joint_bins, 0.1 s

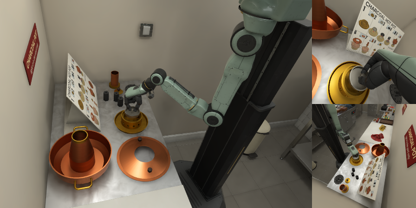R joints 49 -5 120 5 -81 -8, 391 -304 111, -3 3 -100, 76 -64 -4, 2, tips 19 41 148, 22 70 150, 8 54 76, -13 52 68. Torso joints 729. Camera 824 536 942, -44 -63 -63, -87 47 14

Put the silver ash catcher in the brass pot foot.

128 127 127 128 130 128 0 128 128 128 128 128 128 128 128 128 128 128 128 128
